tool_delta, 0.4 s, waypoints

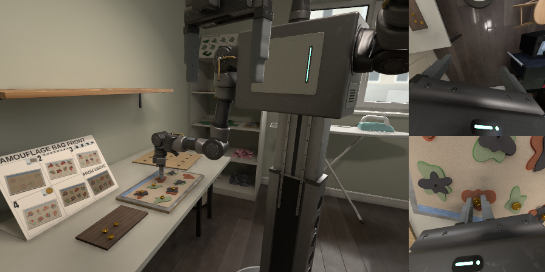R -219 486 1083, 0 100 0, 13 0 -99, 19. L 23 -16 329, 0 100 0, 72 0 -70, 110. Base. Camera 524, 1 23 97, 100 -2 0

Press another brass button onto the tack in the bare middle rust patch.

R500500507500500500481 L500500500 B500500500
